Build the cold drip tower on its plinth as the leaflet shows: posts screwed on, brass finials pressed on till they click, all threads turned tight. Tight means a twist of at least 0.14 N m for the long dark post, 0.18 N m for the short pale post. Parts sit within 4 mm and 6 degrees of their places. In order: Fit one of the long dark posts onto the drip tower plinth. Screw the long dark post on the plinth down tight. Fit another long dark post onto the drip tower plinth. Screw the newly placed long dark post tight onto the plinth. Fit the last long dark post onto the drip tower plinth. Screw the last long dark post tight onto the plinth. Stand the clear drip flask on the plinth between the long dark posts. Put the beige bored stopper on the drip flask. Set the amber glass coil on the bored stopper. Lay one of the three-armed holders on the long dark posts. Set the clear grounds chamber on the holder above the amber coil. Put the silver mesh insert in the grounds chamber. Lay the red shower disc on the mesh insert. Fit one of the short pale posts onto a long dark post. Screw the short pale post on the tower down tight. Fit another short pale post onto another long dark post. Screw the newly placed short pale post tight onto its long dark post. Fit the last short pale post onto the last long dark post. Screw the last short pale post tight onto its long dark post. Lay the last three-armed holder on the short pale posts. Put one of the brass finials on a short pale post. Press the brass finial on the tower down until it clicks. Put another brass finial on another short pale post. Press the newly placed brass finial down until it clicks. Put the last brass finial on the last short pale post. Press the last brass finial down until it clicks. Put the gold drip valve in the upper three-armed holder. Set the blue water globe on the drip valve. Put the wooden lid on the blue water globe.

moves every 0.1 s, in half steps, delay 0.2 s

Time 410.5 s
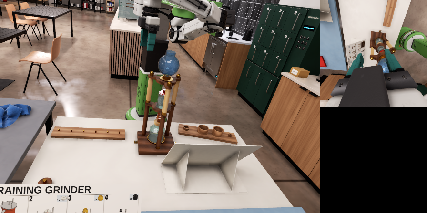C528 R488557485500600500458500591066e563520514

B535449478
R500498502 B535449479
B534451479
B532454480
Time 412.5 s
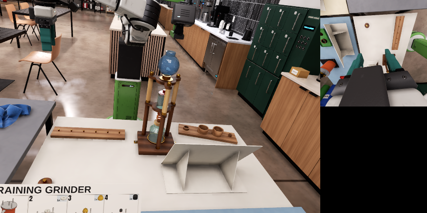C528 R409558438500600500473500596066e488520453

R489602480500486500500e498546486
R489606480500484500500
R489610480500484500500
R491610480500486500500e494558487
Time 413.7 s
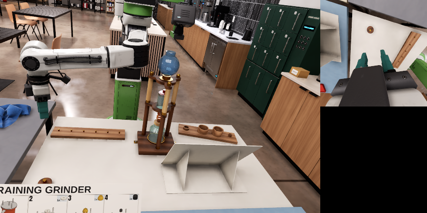C528 R403622426500600500445500584041e483555446

R492610485498488502500
R492610487498490502500
R494610487500490500500e470560511
R494610489500492500500e467558515
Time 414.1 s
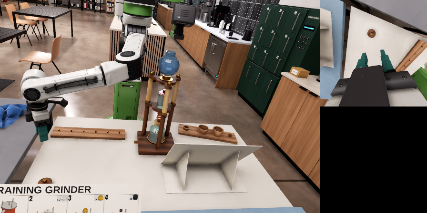C528 R402646422500600500438500578041e478568447

R494608489498492502500e467560517
R495606491498492502500
R497594493
R497578495500498500500
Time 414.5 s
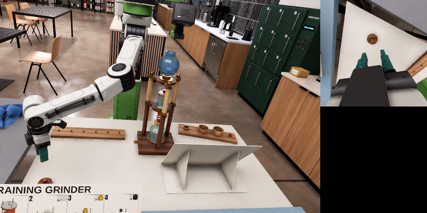C528 R400670420500600500433500574041e471581450

R498552498
R500530500
R500512498
hold
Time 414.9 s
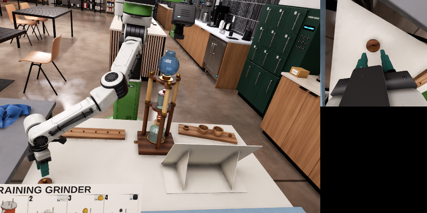C528 R400687419500600501431500573041e464592455

hold
hold
R500500500
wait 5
R496498499
hold
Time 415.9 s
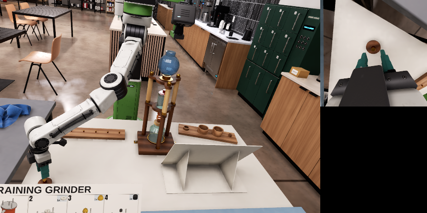C528 R400689419500600500431500573041e464593455

hold
hold
R500500500
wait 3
R500514500
R502530500
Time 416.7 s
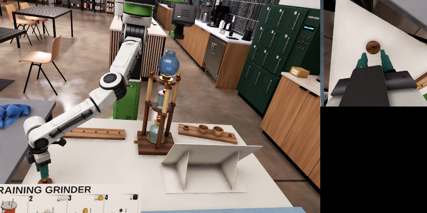C528 R399689418500600500431500573041e463593455

R504544501
R504550501
R502544500
R502528500
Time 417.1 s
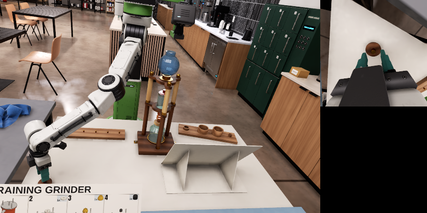C528 R400695418500600500431500573041e461596457

R502512498
hold
hold
R500498502500498500460
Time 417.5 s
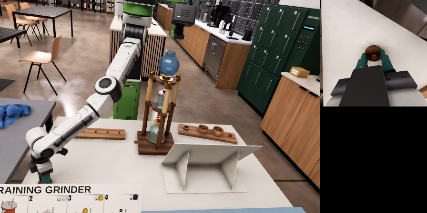C528 R400701418500600500431500573041e457600460

hold
R500500500
hold
hold
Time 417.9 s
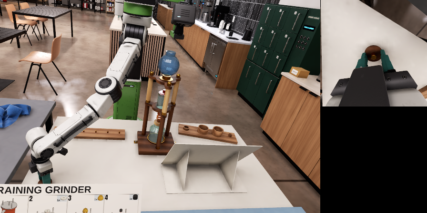C528 R400701419500600500431500572041e458600460

hold
hold
hold
hold
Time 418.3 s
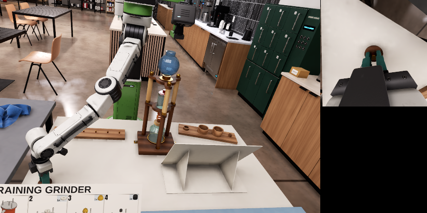C528 R400702418500600500431500572016e457601460

hold
R500482500e510484489
R500460500500502500500e524470480
R501430504500504500500e543458473
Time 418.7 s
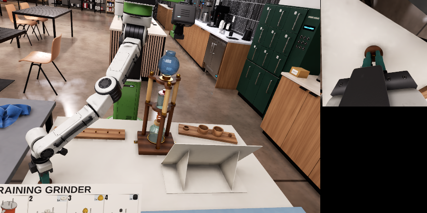C528 R400701419500600500431500572014e457601460

R506406515500506500500e554444464
R509392522500510500500
R512390528502514500500
R513390532502516500500e554434476
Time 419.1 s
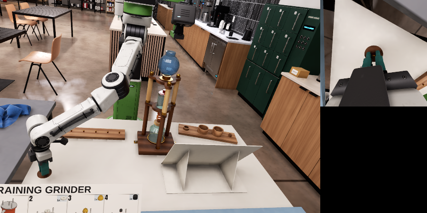C528 R401685420500600499433501575014e466592454

R515390535502518498500e548434481
R514392539502520498500e543434485
R514392539500520500500e542436489
R516392539500520500500e538436492
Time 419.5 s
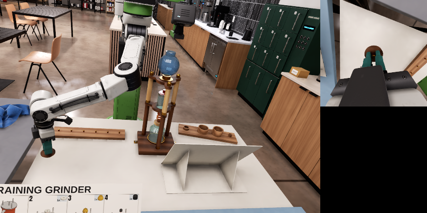C528 R404662427500600500443500582014e478578449

R516392539502520498500e533436495
R516394541502520498500e533434497
R516394541502520500500e529434499
R515392543502522500500
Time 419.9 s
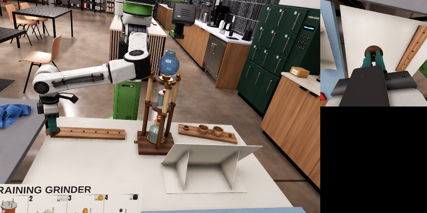C528 R407639436500600499456500590014e486564447

R515392543500522500500
R517392543500522500500
R517394543502522498500e521438507
R517394543502522498500e515434510
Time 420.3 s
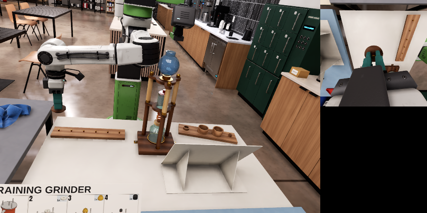C528 R411617445499600499470501595014e493550448

R515396545500524500500e516438513
R517398545500524500500e518448515
R517394545500522500500e516444517
R519396548502522500500e513446518
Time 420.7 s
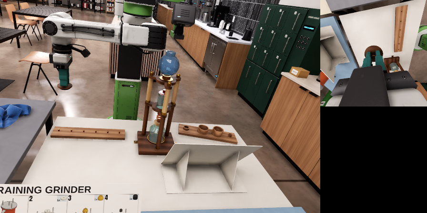C528 R415594454500600499487501599014e497537450

R519396548502524500500e511450518
R519398548500526500500e511454518
R518400550500526498500e505452519
R518402550500524498500e503454519
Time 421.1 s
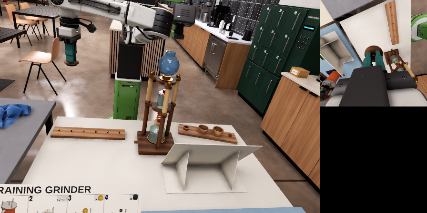C528 R419572464499600500504500600014e501526454

R519410548502524500500e503460519
R518428541502522500500
R513448532500518500500
R508476524500510498500
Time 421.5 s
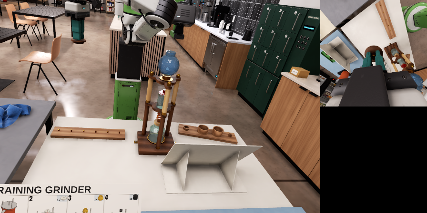C528 R424552474499600500522500597014e502516458

R506496515500506498500
hold
R500502500
hold
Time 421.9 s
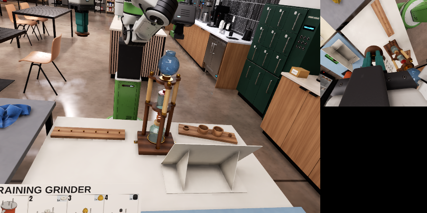C528 R425548479500600500530500595014e502513459

hold
hold
B499503502
B497510506
B494518509
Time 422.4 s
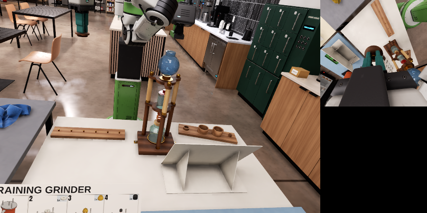C528 R425548478500600500530500596014e502514459

R502498502500500502500 B492525513
B490531517
B488537520
B486541523
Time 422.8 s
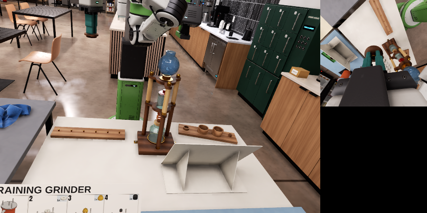C528 R436548481500600500527500596014e514514464

B485544524
B484547525
B483549527
B484549527
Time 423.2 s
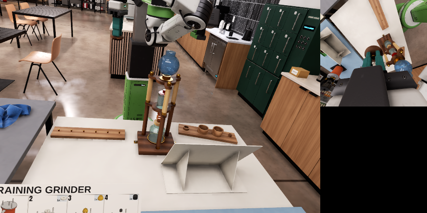C528 R463548488500600500520500598014e541514476

B484547525
B485544524
B486540522
B488535519
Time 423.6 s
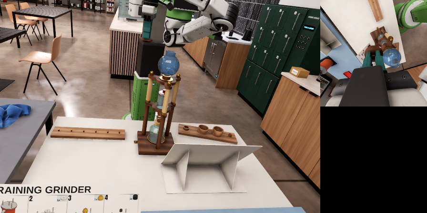C528 R494548499500600500512500599014e573514494

B490530517
B492524513
B495516509
B498509505
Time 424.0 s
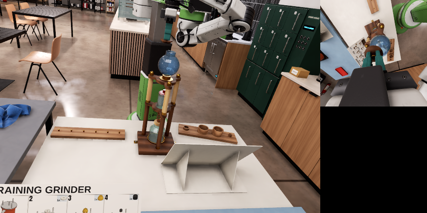C528 R516548509500600500506500600014e595514509

hold
hold
hold
hold
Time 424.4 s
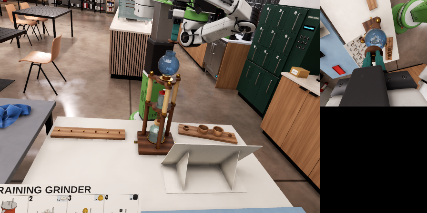C528 R522548512500600500504500600014e601514513

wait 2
R498498500
R496500499500502500500
R492512499
R492526499500502500500
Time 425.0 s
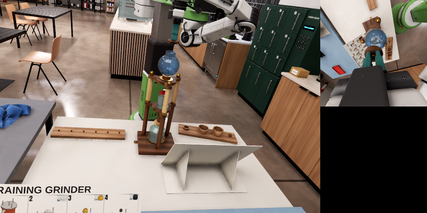C528 R522548512500600500504500600014e601514513

R494526501
R498518502
R498508500
hold
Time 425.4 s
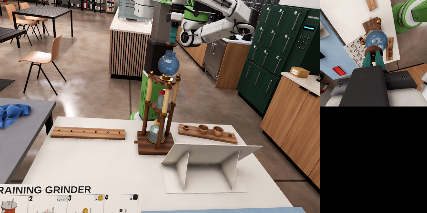C528 R521552512500600500506500600014e600516511

hold
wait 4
R504500503
hold
hold
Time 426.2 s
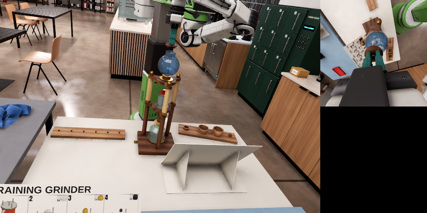C528 R520553512500600500506500600014e600516511

hold
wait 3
R503506509
R504514515
R504520515500500498500
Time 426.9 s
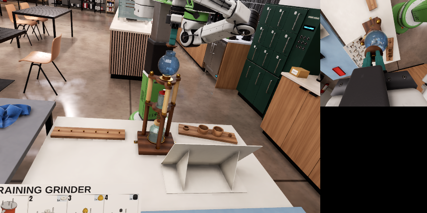C528 R521553512500600500506500600014e601517511

R502520511502500498500
R501520506
R500520502
R500520500e504504501
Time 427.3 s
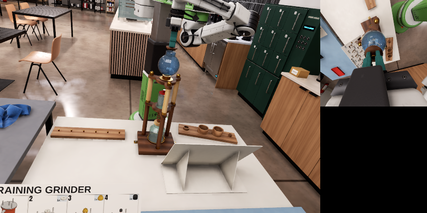C528 R522557515501600500506500600014e601518511

R500516500
R500508500
hold
hold
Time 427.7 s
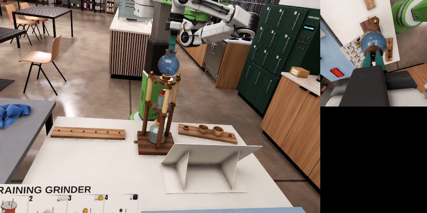C528 R522561515501600501506499600014e602520511

R500502500500500500518
hold
hold
hold
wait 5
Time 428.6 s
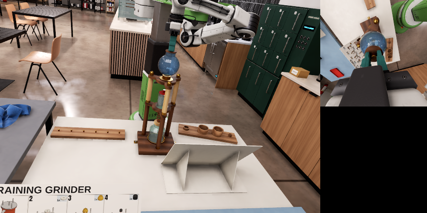C528 R522562515501600500506499600026e602520510

hold
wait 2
R500488500500500500540
R500472500500500500540
R500450500500500500540
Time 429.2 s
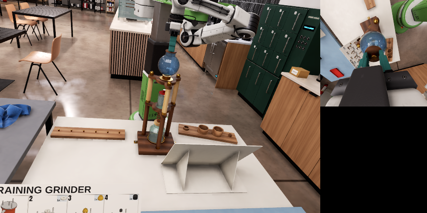C528 R522561515501600501506499600032e602520510

R500436500500500500540
R498436500500500500534
R500444502e492470513
R500462502e496476512
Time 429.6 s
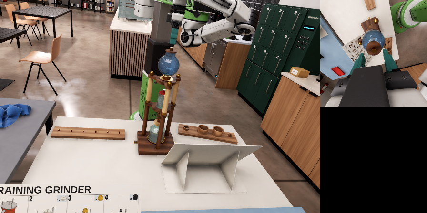C528 R522550515500600501506499600059e601516512

R500476500
hold
hold
R500500502
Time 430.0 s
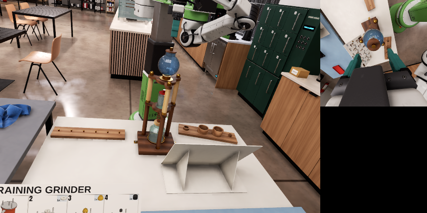C528 R522543515500600501506499600080e600511514

hold
hold
hold
hold
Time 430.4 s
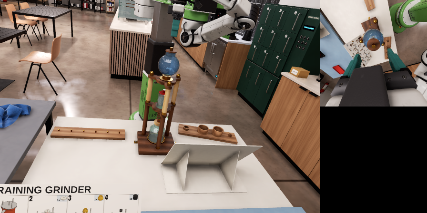C528 R522543515500600501506499600080e600511514

hold
hold
hold
hold
